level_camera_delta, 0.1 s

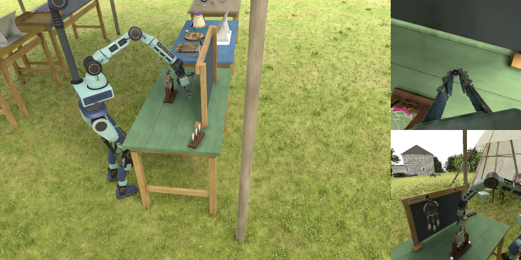R -108 1242 2010, 23 97 8, 37 -2 -93, 18. Base. Camera 1360, -3 62 78, 100 5 0

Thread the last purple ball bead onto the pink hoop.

R476477513501483505494 B500500500
